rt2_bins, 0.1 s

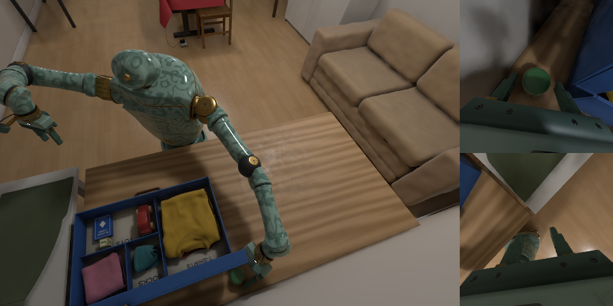R 452 -307 983, 11 0 -99, 0 -100 0, 54. L 697 539 791, 55 -46 -70, -63 -78 1, 75. Base. Camera 755 485 1677, -53 -11 -84, -26 97 4

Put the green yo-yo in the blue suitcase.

0 128 128 128 128 128 128 130 129 127 127 128 127 127 81 128 128 128
